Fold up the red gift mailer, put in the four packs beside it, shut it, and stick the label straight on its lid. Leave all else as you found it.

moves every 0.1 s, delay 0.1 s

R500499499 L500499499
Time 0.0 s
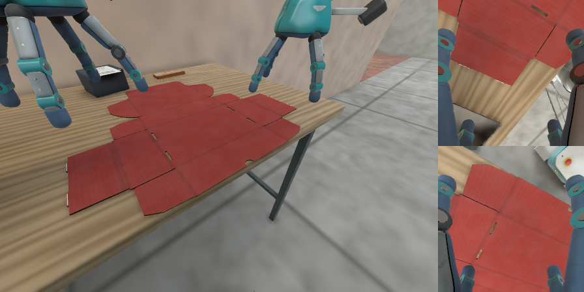C539 R532526329500600499405500468126t500427623i572500623m500572623r428500623e601486311 L454520301500600499595500531126t500573623i573500623m500427623r427500623e392474265 E481539

R500495499 L500495499
R501488499e500491499 L500488499e500484499
R501480499e500482498 L501480499e500472499
R500478499e500478498 L501477499e500470498
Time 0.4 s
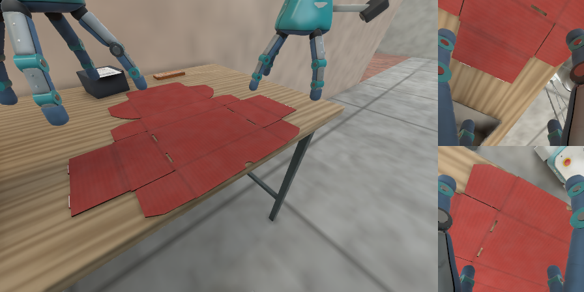C539 R532526329500600499405500468126t500427623i572500623m500572623r428500623e600487310 L454519301500600500595500531126t500573623i573500623m500427623r427500623e392473265 E481539

R500482499e500482499 L500482499e500477499
R500489500e500490499 L500489500e500484499
hold
hold
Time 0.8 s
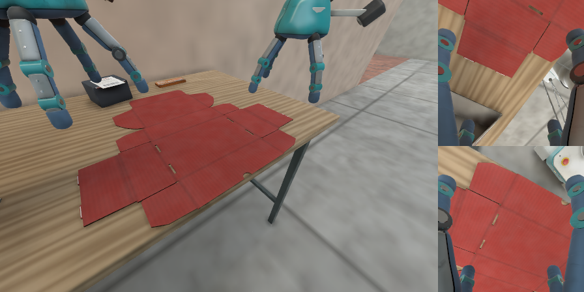C539 R532527329500600499405500468126t500427623i572500623m500572623r428500623e600486310 L454521301500600499595500531126t500573623i573500623m500427623r427500623e392471264 E481539

L500499499
R500498499
hold
E507499
E527496
E558491
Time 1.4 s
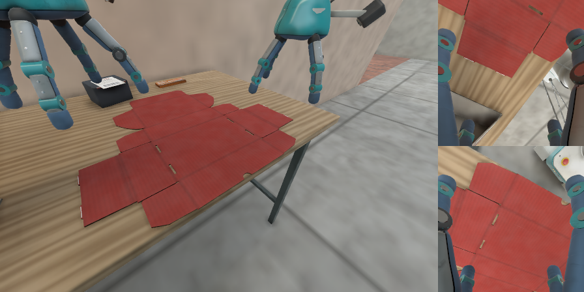C539 R534527329500600499405500469126t500427623i572500623m500572623r428500623e601486308 L455520302500600499595500530126t500573623i573500623m500427623r427500623e393471266 E481539

E592486
E621481
E640478
E648477
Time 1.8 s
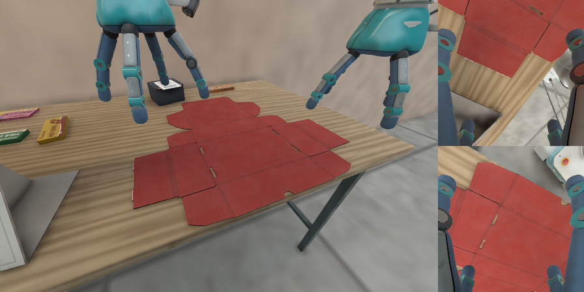C536 R570529307500600499400500508126t500427623i572500623m500572623r428500623e625488262 L487522312500600499600500491126t500573623i573500623m500427623r427500623e416472303 E504535

E644478
E628480
E602484
E567490
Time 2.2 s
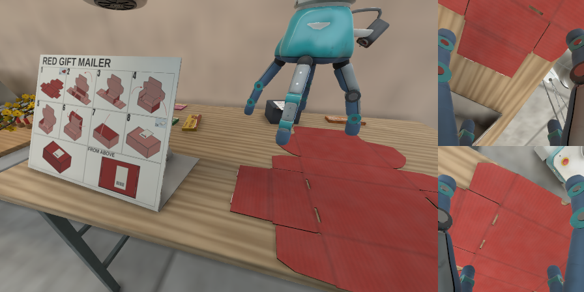C530 R603531246499600499426500567126t500427623i572500623m500572623r428500623e619490177 L541524300499600500574500432126t500573623i573500623m500427623r427500623e478475336 E542530

hold
hold
hold
hold
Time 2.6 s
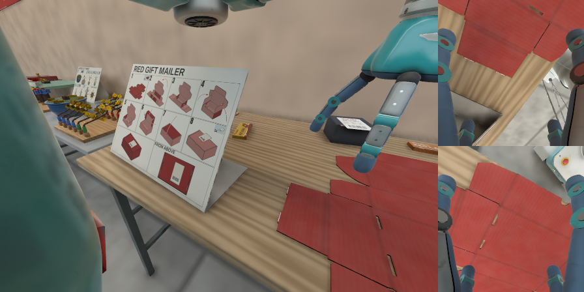C529 R605531233499600500434500575126t500427623i572500623m500572623r428500623e613491162 L549525294499600500565500424126t500573623i573500623m500427623r427500623e492475337 E548529

hold
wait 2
B500500498
B500500493
B500500485
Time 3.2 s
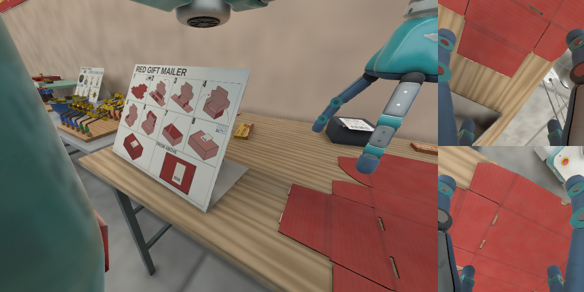C529 R605531232499600499434500576126t500427623i572500623m500572623r428500623e612491162 L549525294499600500565500424126t500573623i573500623m500427623r427500623e492475337 E549529

B500500476
R499498498 B500499469
B500498463
R500499499 L501499499 B500497458
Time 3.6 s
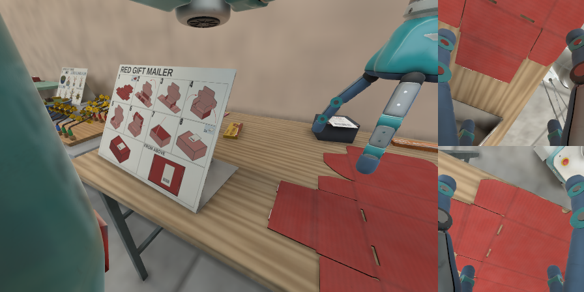C529 R605531232500600500434500576126t500427623i572500623m500572623r428500623e613491162 L549525294499600500565500424126t500573623i573500623m500427623r427500623e492475338 E549529

B500495452
B500494446
B500492441
B500490437
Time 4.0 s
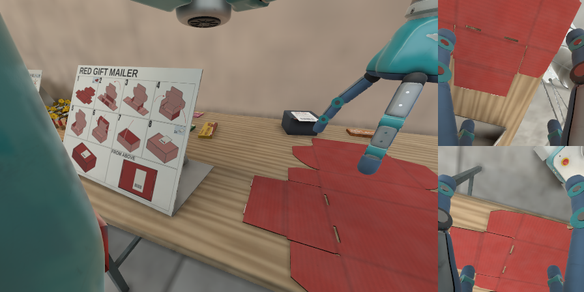C529 R605531232499600500434500576126t500427623i572500623m500572623r428500623e613491162 L549525294499600500565500424126t500573623i573500623m500427623r427500623e492475337 E549529

R500499499 B501488432
B502486427
B502483425
L500499499 B502481427
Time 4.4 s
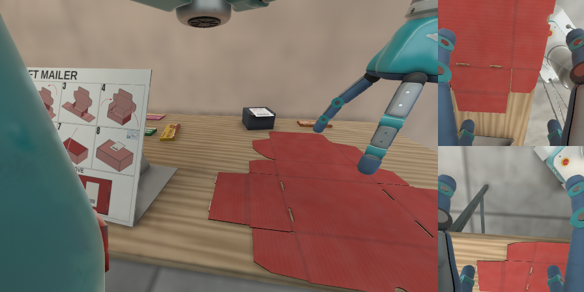C529 R605531232499600500434500576126t500427623i572500623m500572623r428500623e612491162 L549525294499600500565500424126t500573623i573500623m500427623r427500623e492475337 E549529

B502478425
R500499499 B502475425
L501499500 B502472426
B502470427
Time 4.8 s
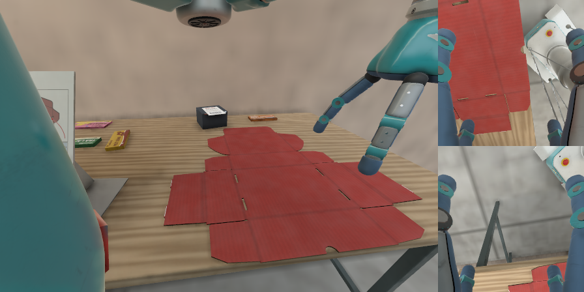C529 R605531232499600500434500576126t500427623i572500623m500572623r428500623e612491161 L550525294499600500565500424126t500573623i573500623m500427623r427500623e492475337 E549529

B501467428
B501463435
B501460439
B501457441
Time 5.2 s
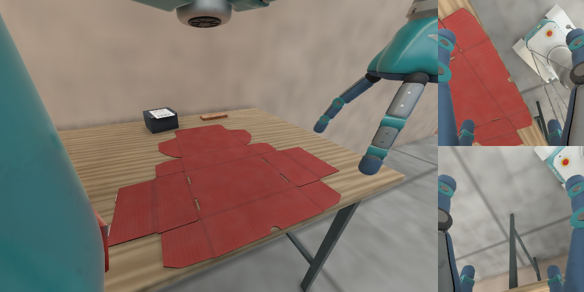C529 R605531232499600500434500576126t500427623i572500623m500572623r428500623e613491161 L550525294499600500565500424126t500573623i573500623m500427623r427500623e493475337 E549529

B500454447
B500451451
B499449455
B499446459
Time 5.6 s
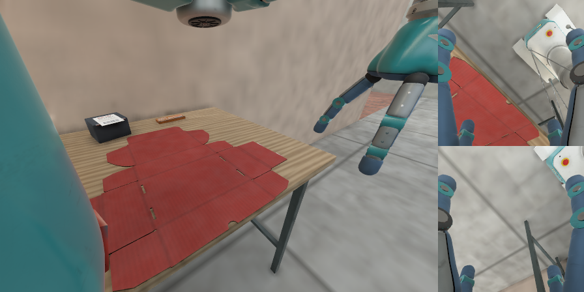C529 R605531232499600500435500576126t500427623i572500623m500572623r428500623e612491161 L550525294499600500565500424126t500573623i573500623m500427623r427500623e492475337 E549529

B498444463
R501499500 B498442470
B497440474
B498438479
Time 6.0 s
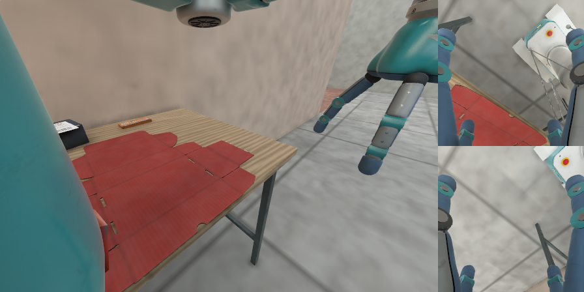C529 R605532232499600500434500576126t500427623i572500623m500572623r428500623e612491161 L550525294499600500565500424126t500573623i573500623m500427623r427500623e492475337 E549529

B498437476
L498498498 B498437471
B499436472
B501436469
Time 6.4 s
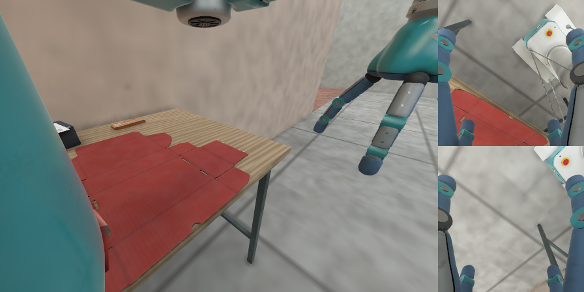C529 R605531232499600500434500575126t500427623i572500623m500572623r428500623e613491161 L550525294499600500565500424126t500573623i573500623m500427623r427500623e492475337 E549529

hold
hold
hold
R497497501
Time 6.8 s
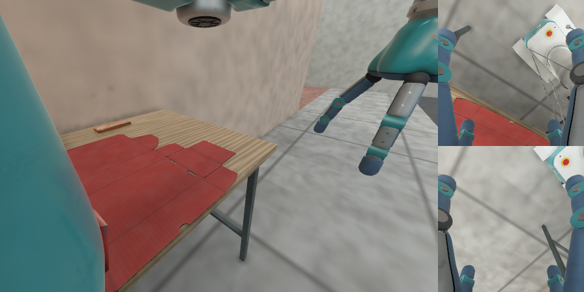C529 R605531232499600500434500576126t500427623i572500623m500572623r428500623e612490161 L550525294499600500565500424126t500573623i573500623m500427623r427500623e492475337 E549529

hold
hold
hold
hold
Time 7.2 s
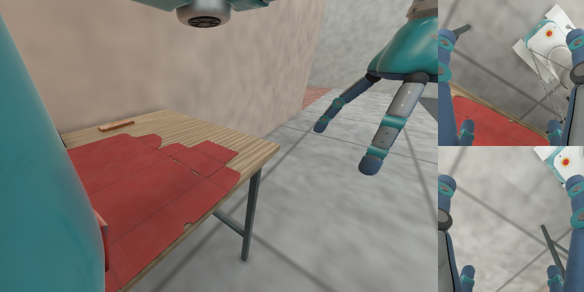C529 R605531232499600499435500576126t500427623i572500623m500572623r428500623e612491162 L550525293499600500565500424126t500573623i573500623m500427623r427500623e492475337 E549529

hold
L498498500
L499498499 B501501494
B507502482
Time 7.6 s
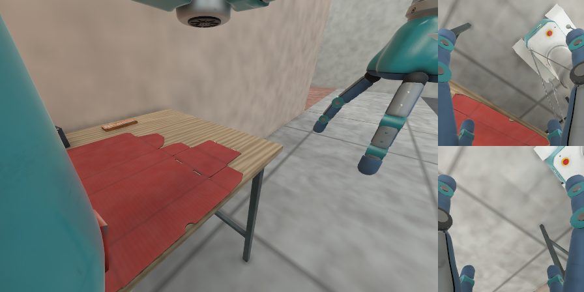C529 R605531232500600499435501576126t500427623i572500623m500572623r428500623e614491164 L550525293500600499565500424126t500573623i573500623m500427623r427500623e490475337 E549529

B519501492
B532500506
B540502516
B547502514
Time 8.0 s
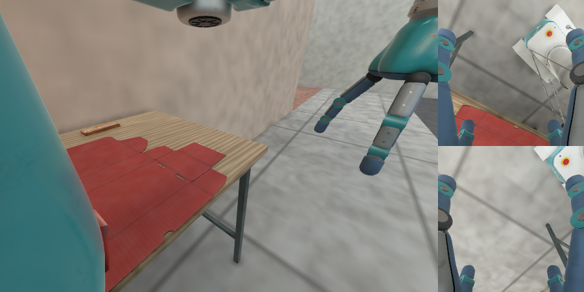C529 R605531232499600499434500576126t500427623i572500623m500572623r428500623e612490161 L550525294499600500565500424126t500573623i573500623m500427623r427500623e492475337 E549529

B554503509
B559503506
B564503504
B567503501
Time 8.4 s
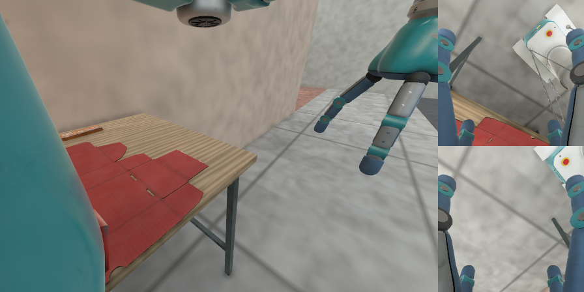C529 R605531232499600499434500576126t500427623i572500623m500572623r428500623e612490161 L550525293499600500565500424126t500573623i573500623m500427623r427500623e492475337 E549529

B568503499
B568503496
L499499500 B567503495
B563503494
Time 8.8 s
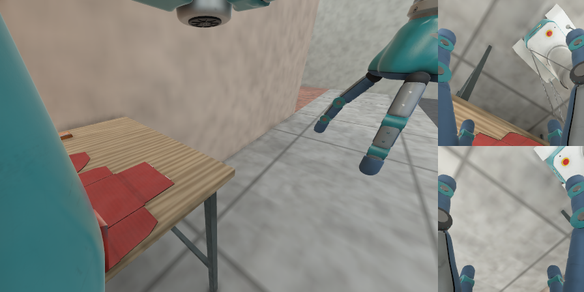C529 R605531232499600499434500576126t500427623i572500623m500572623r428500623e610490159 L550525293499600500565500424126t500573623i573500623m500427623r427500623e490475335 E549529

B558503493
B552502492
B544502491
B535502491
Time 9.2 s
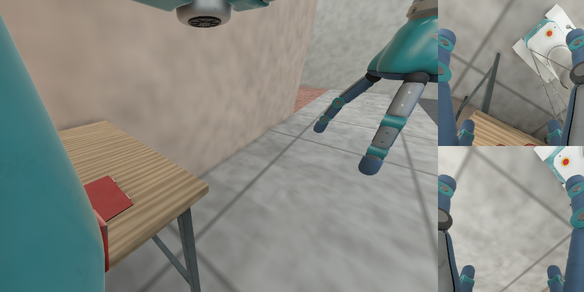C529 R605531232499600499434500576126t500427623i572500623m500572623r428500623e612490161 L549525293499600500565500424126t500573623i573500623m500427623r427500623e492475337 E549529

B525502490
B515502488
B505502490
B500501497
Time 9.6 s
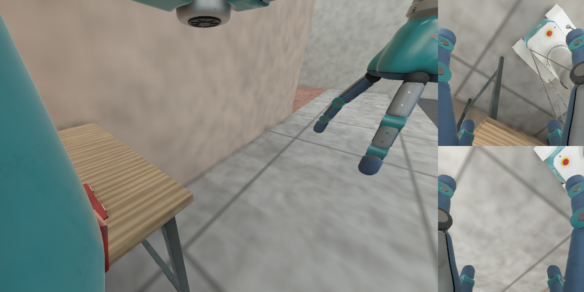C529 R605531232499600499434500576126t500427623i572500623m500572623r428500623e612490161 L549525293499600500565500424126t500573623i573500623m500427623r427500623e492475337 E549529

B499501508
B499501518
B498501527
B497502533
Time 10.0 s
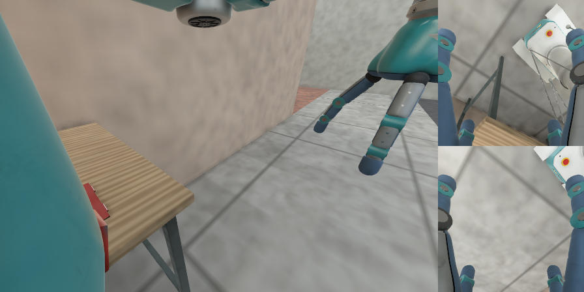C529 R605531232499600499434500576126t500427623i572500623m500572623r428500623e612490161 L550525294499600500565500424126t500573623i573500623m500427623r427500623e492475337 E549529

L498498499 B497503537
R499499500 B498504543
B497505548
R500499502 B497506551
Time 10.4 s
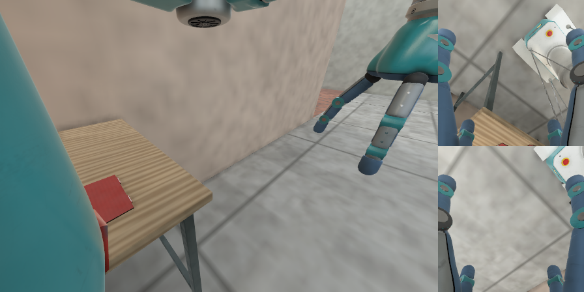C529 R605531232499600499434500576126t500427623i572500623m500572623r428500623e612491161 L550525294499600500565500424126t500573623i573500623m500427623r427500623e492475337 E549529

L498498499 B497508556
B496510560
B496512566
B496514573
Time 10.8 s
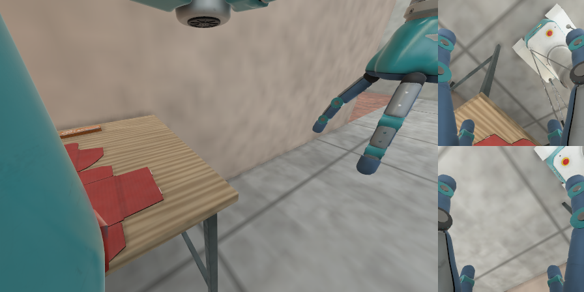C529 R605531232499600500434500576126t500427623i572500623m500572623r428500623e612491162 L549525294499600500565500424126t500573623i573500623m500427623r427500623e492475337 E549529

B497516575
R500499500 B497519579
B497521582
L499499500 B498523586
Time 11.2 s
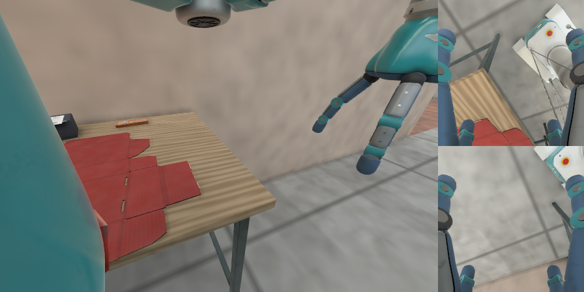C529 R605531233499600499434500576126t500427623i572500623m500572623r428500623e613491162 L549525294499600500565500424126t500573623i573500623m500427623r427500623e492475337 E549529

R499499500 B499526591
B500528591
B501530588
B501533585
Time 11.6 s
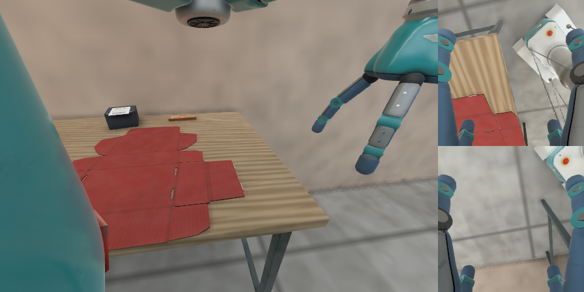C529 R605531233499600500434500576126t500427623i572500623m500572623r428500623e613491163 L549525294499600500565500424126t500573623i573500623m500427623r427500623e492475338 E549529

B500536576
B499539576
B499542580
B499544579
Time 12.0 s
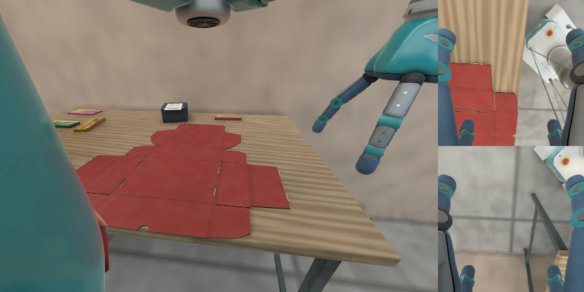C529 R605531233499600500435500576126t500427623i572500623m500572623r428500623e613491163 L549525294499600500565500424126t500573623i573500623m500427623r427500623e492475338 E549529

B499547575
B499550567
B499553562
B499556555
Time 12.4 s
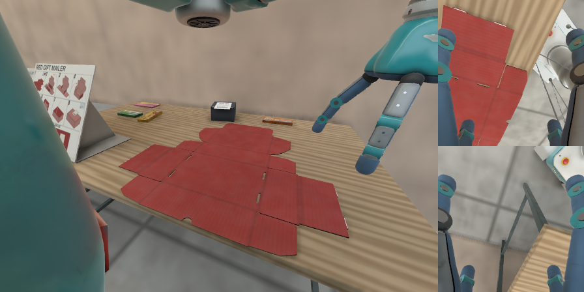C529 R605531233499600500434500576126t500427623i572500623m500572623r428500623e613491162 L549525294499600500565500424126t500573623i573500623m500427623r427500623e492475338 E549529

B498559551
B497562546
R499498499 B497564541
B497567539
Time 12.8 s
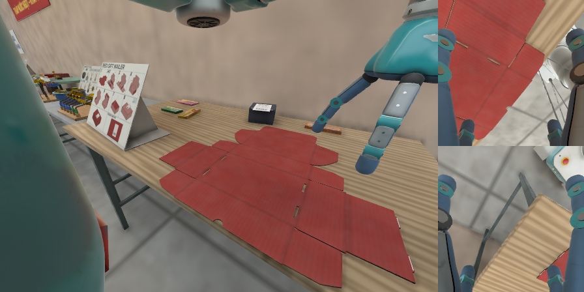C529 R605531233499600500435500576126t500427623i572500623m500572623r428500623e613491162 L549525294499600500565500424126t500573623i573500623m500427623r427500623e492475338 E549529

B497569536
B497571530
B496573524
B496575518
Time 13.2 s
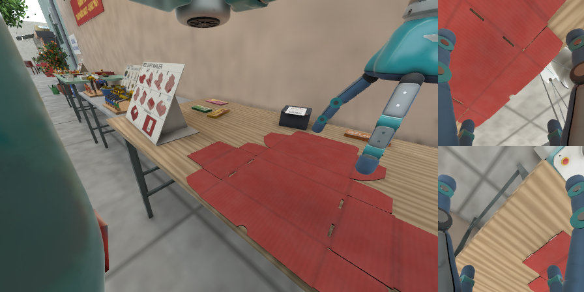C529 R605531233499600499435500576126t500427623i572500623m500572623r428500623e612491161 L549525294499600500565500424126t500573623i573500623m500427623r427500623e492475337 E549529

B495576519
B495578517
R500499499 B496579508
B495579513
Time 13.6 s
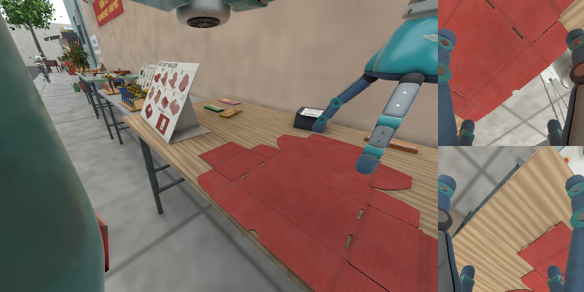C529 R605531233499600499434500576126t500427623i572500623m500572623r428500623e612491162 L549525294499600500565500424126t500573623i573500623m500427623r427500623e492475337 E549529

B495579517
hold
R499499501
hold
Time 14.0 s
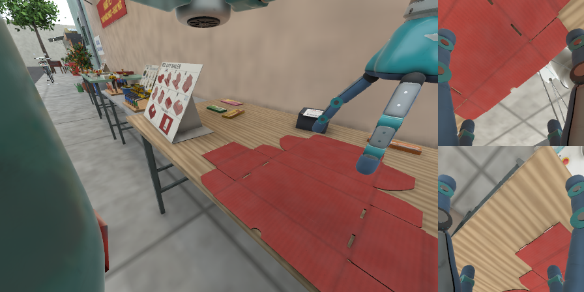C529 R605531233500600500434500576126t500427623i572500623m500572623r428500623e613491162 L549525294499600500565500424126t500573623i573500623m500427623r427500623e492475338 E549529

hold
R500499496
hold
R497497500
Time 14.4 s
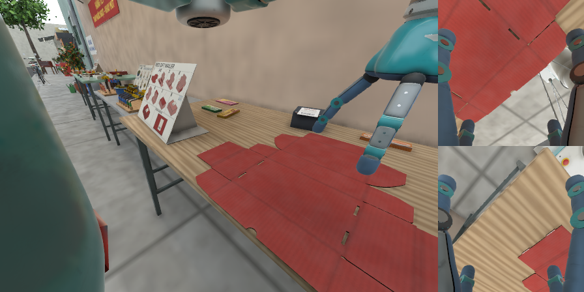C528 R605532232499600500435500576126t500427623i572500623m500572623r428500623e613491163 L549524294499600500565501424126t500573623i573500623m500427623r427500623e492475338 E549529

hold
hold
hold
R499498497 L499498497 B499500499
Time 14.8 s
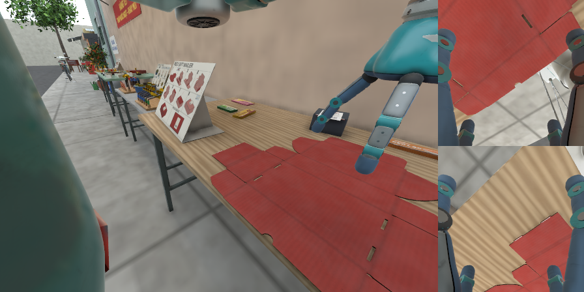C529 R605531233499600499434500575126t500427623i572500623m500572623r428500623e612491162 L549525294499600500565500424126t500573623i573500623m500427623r427500623e491475337 E549529

B490499508
B479497514
B472501487
B475497513
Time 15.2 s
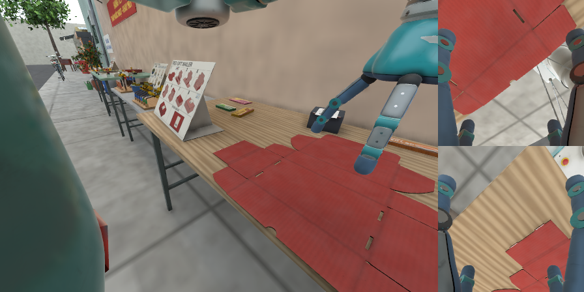C529 R605531233499600500435500576126t500427623i572500623m500572623r428500623e613491163 L549525294499600500565501424126t500573623i573500623m500427623r427500623e493475339 E549529

B486497512
hold
hold
hold
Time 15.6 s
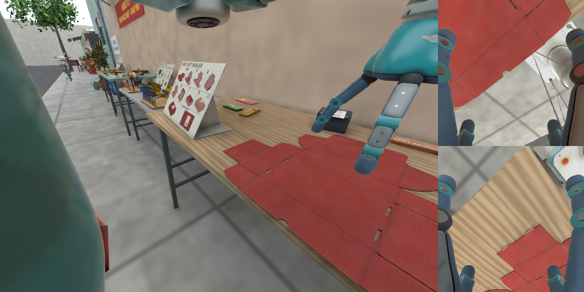C529 R605532233499600499435500576126t500427623i572500623m500572623r428500623e612490162 L549525294499600500565500424126t500573623i573500623m500427623r427500623e491475337 E549529

hold
hold
hold
hold
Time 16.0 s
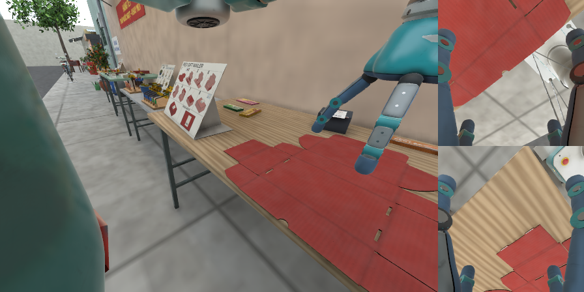C529 R605531233499600499435500576126t500427623i572500623m500572623r428500623e612491162 L549525294499600500565500424126t500573623i573500623m500427623r427500623e491475338 E549529

hold
hold
B500500500
E487500
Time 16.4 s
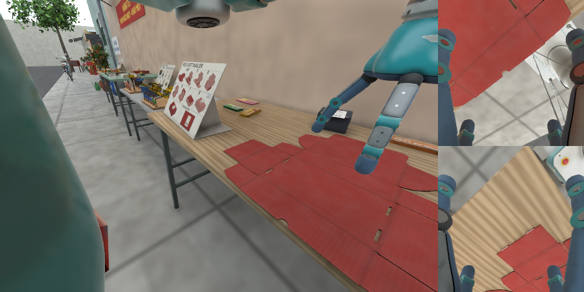C529 R605531233499600499434500575126t500427623i572500623m500572623r428500623e613491162 L549525294499600500565500424126t500573623i573500623m500427623r427500623e491475338 E549529

E461499
E427499
E396499
E375499
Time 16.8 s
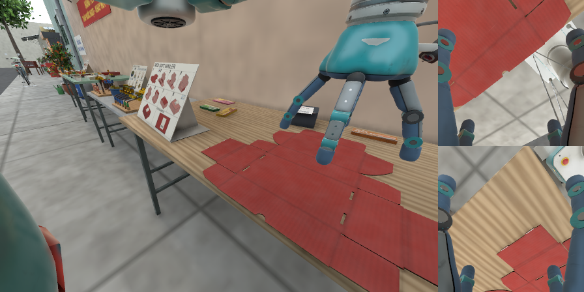C529 R600531259500600499418500557126t500427623i572500623m500572623r428500623e625491193 L531525305499600500582500442126t500573623i573500623m500427623r427500623e464475333 E534528

E369499
E379499
E405499
E440499
